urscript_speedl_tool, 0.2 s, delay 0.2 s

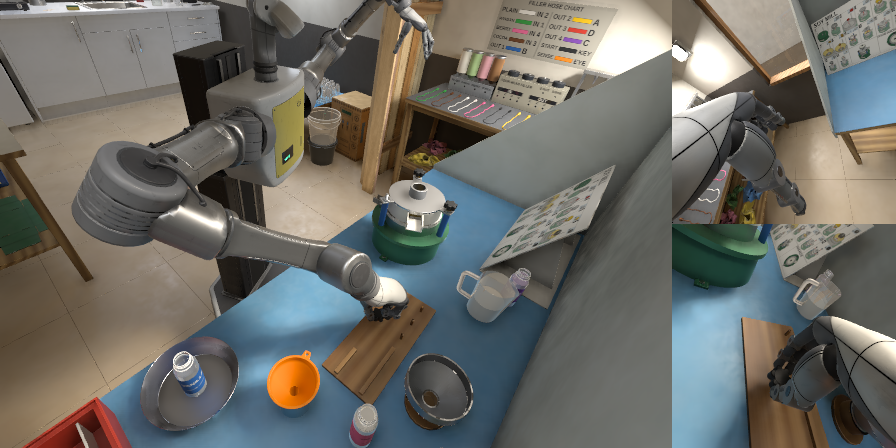R 146 631 427, 0 100 0, 96 0 28, 22, tips 15 30 134, 26 68 136, 7 68 135, -11 45 62. L 309 267 1358, 0 100 0, -95 0 30, 104, tips 9 10 133, 25 -112 135, 7 -113 135, -11 -113 131. Base. Camera 1464, 4 65 76, 100 -7 0

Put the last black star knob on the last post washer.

speedl(in_tool([0.000, -0.001, -0.016, 0.00, 0.00, 0.00]), a=5) # right
rq_move(236) # right
set_thumb([0.000, 0.000, 0.000]) # right
set_index([0.000, 0.000, 0.000]) # right
set_middle([0.000, 0.000, 0.000]) # right
set_ring([0.000, 0.007, -0.001]) # right
speedl(in_tool([0.000, 0.000, 0.000, 0.00, 0.00, 0.00]), a=5) # left
rq_move(0) # left
set_thumb([0.000, 0.000, 0.000]) # left
set_index([0.000, 0.000, 0.000]) # left
set_middle([0.000, 0.000, 0.000]) # left
set_ring([0.000, 0.000, 0.000]) # left
set_base([0.000, 0.000, 0.00])
